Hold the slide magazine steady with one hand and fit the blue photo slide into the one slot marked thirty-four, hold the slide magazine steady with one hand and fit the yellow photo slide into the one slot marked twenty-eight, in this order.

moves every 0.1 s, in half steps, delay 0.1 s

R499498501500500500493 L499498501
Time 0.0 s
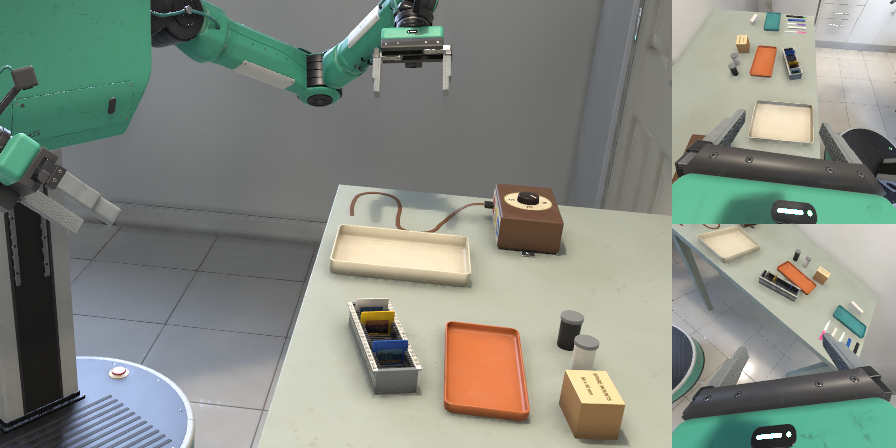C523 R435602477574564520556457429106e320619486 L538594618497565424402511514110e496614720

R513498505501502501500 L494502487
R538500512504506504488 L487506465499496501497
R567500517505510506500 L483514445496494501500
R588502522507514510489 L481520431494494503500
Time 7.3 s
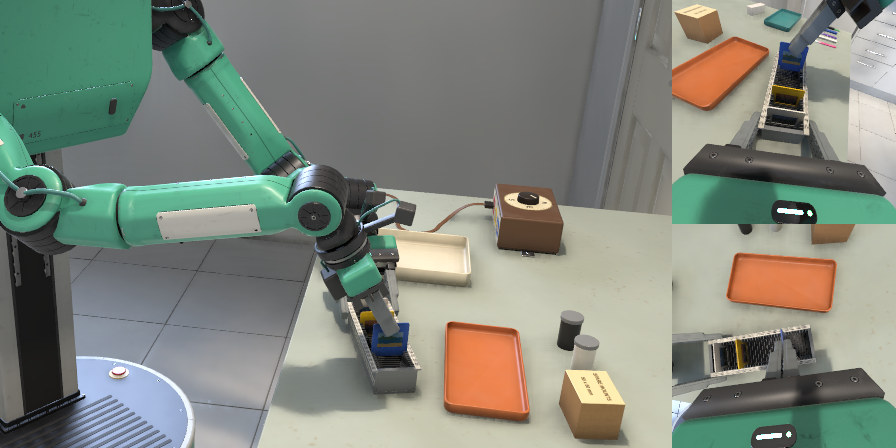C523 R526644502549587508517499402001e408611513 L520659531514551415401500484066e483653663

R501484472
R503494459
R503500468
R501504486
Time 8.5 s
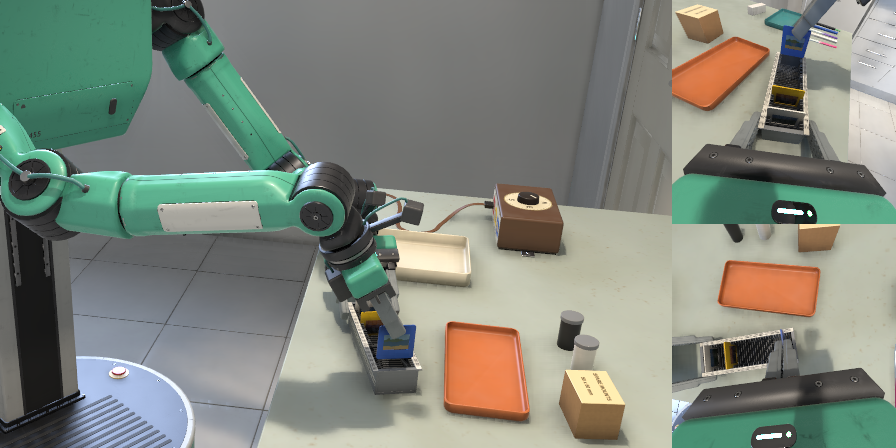C523 R527644495549587508517500402001e410606513 L520659531514551415401500484066e483653663

R497500500501500499500
R497502500
R497506500
R499508501
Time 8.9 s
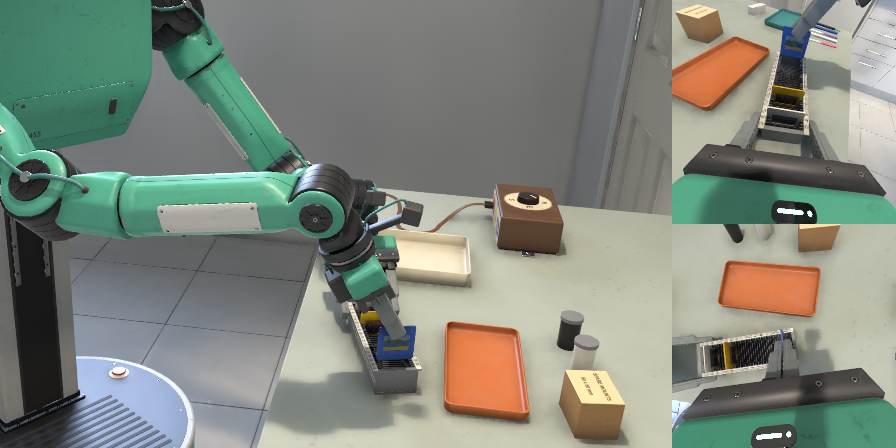C523 R527644495549586509517500402001e410607513 L520659531514551415401500484066e483653663

R499510501
R497510500
R496512501
R496514501
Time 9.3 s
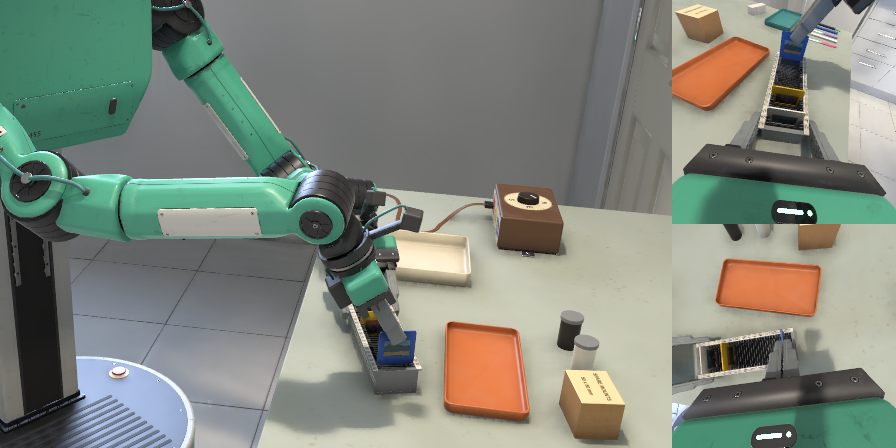C523 R527647495550586509517500402001e410608513 L520659531514551415401500483066e482653663

R497510500
R497508500
R497508503
R497508503
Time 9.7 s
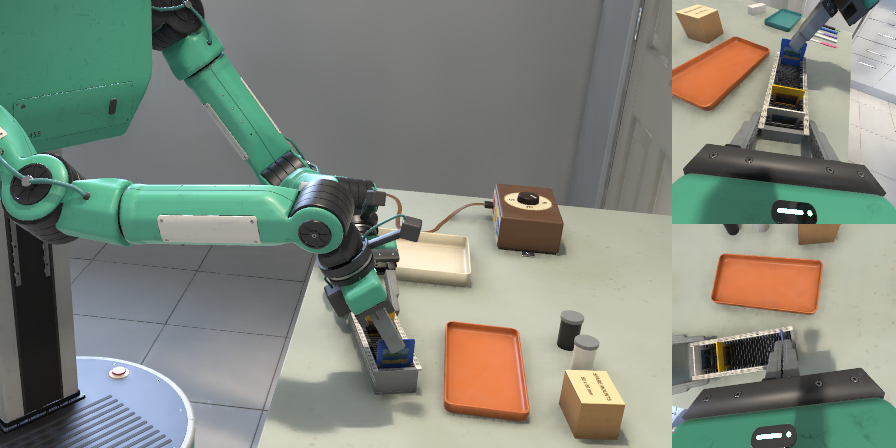C523 R527650495549587509518500402001e410609514 L520659531514551415401500484066e483653663

R497510500
R497510500
R496510501
R496508501
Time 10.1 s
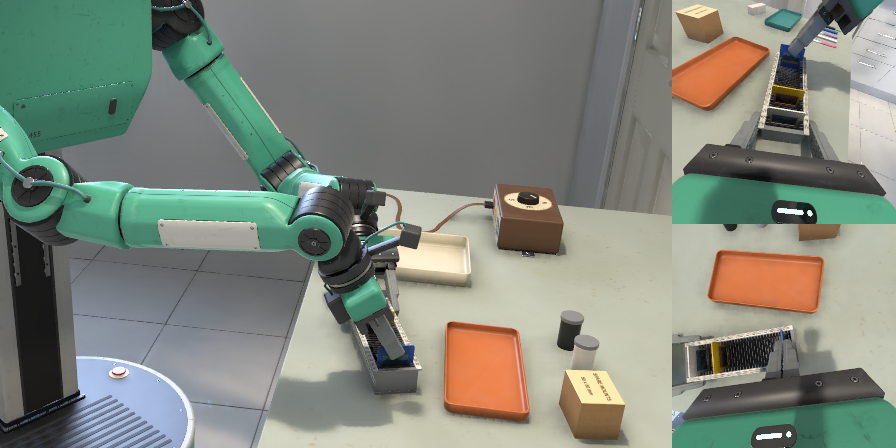C523 R527652495549586509517500402001e410609514 L520659531514551415401500483066e482653663

R496510501
R497508500
hold
hold
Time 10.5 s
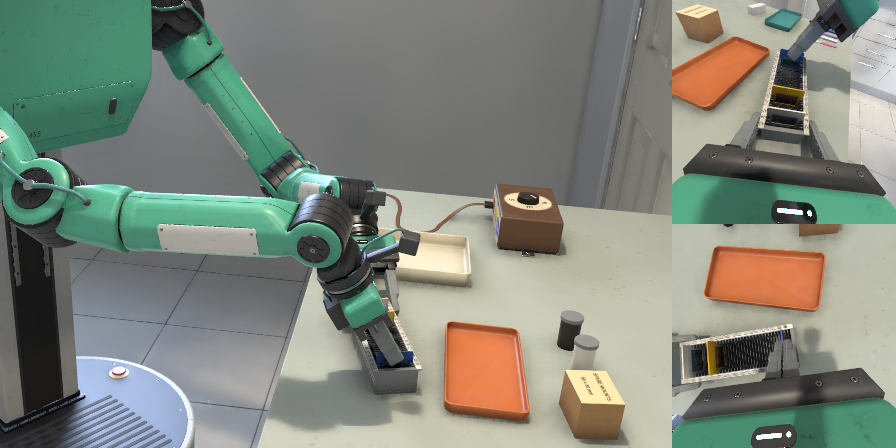C523 R527654495550586509517500402001e410610514 L520659531514551415401500483066e482653663

R497500500500500500513
hold
R499500501
R497498503
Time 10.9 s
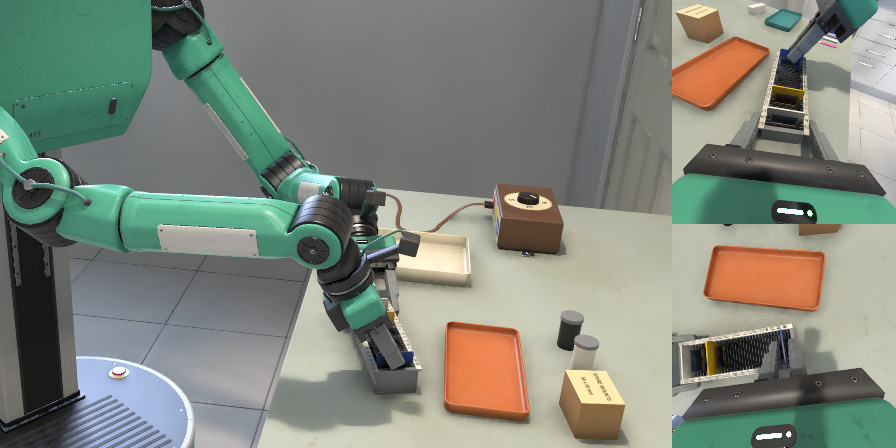C523 R527654495549586509517500402014e410610514 L520659531514551415401500483066e482653663

R497496503
R496482501
R496468501
R494460505
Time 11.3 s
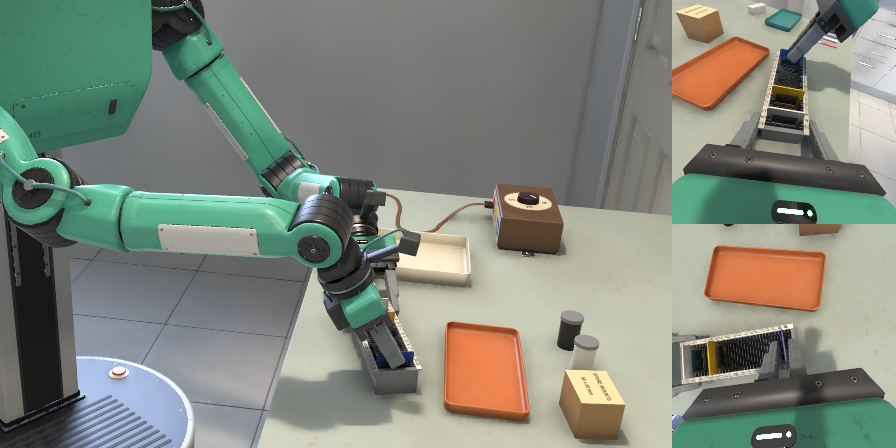C523 R527652495550586509518500402014e409609514 L520659531514551415401500483066e483653663

R494464517
R490476542
R486492567e490532507
R484500580e490538512
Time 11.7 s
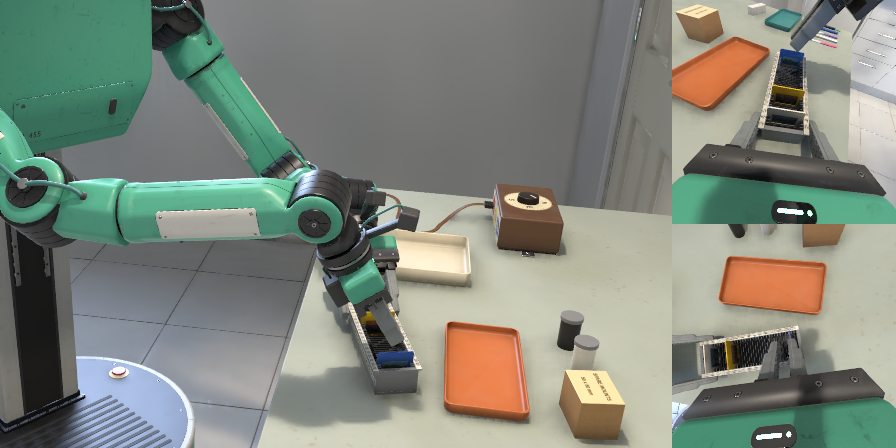C523 R526646501550586509517500402014e407612513 L520659531514551415401500483066e482653663

R483500583e491536514
R482502581
R484504577
R489504548
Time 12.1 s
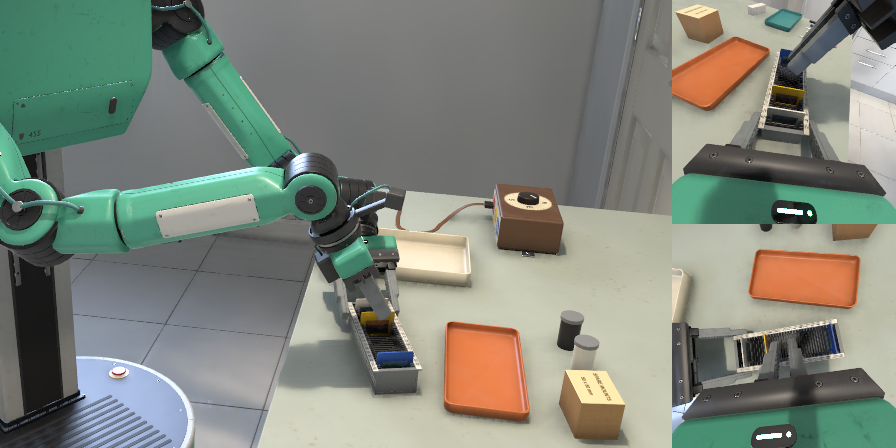C523 R523647518550586508517500401014e404620515 L520659531514551415401500484066e482653663

R495506518
hold
hold
hold
